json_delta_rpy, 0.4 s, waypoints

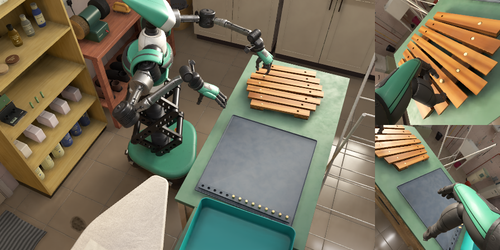R 346 -398 270, 0 0 -100, 100 0 0, 96, tips 15 -12 123, 21 106 124, 4 106 125, -12 107 122, -28 104 102. L 643 36 72, -8 5 -100, -82 57 10, 25, tips 15 -19 125, 15 -75 126, 7 -44 72, -10 -40 65, -21 -39 59. Base. Camera 355 -1498 1449, -7 63 -77, 100 4 -6

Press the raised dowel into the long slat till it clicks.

{"right": {"position": {"x": 0.0, "y": -0.5, "z": 0.8}, "thumb": {"thumb_x": -0.1, "thumb_y": 0.2, "thumb_z": 0.1}, "index": {"index_x": 0.0, "index_y": -0.1, "index_z": 0.0}, "middle": {"middle_x": -0.1, "middle_y": 0.0, "middle_z": 0.0}, "ring": {"ring_x": -0.1, "ring_y": -0.1, "ring_z": 0.0}, "little": {"little_x": -0.1, "little_y": 0.0, "little_z": 0.0}}, "left": {"position": {"x": -6.2, "y": 3.7, "z": -6.0}, "grip": 0.27, "thumb": {"thumb_x": 0.1, "thumb_y": 0.1, "thumb_z": 0.0}, "index": {"index_x": 0.0, "index_y": -0.2, "index_z": 0.0}, "middle": {"middle_x": 0.0, "middle_y": -0.1, "middle_z": 1.4}, "ring": {"ring_x": 0.0, "ring_y": -0.1, "ring_z": 0.6}, "little": {"little_x": -0.4, "little_y": -0.3, "little_z": -0.5}}, "base": {"forward": -0.1, "left": -0.2, "turn_left": 0.0}}
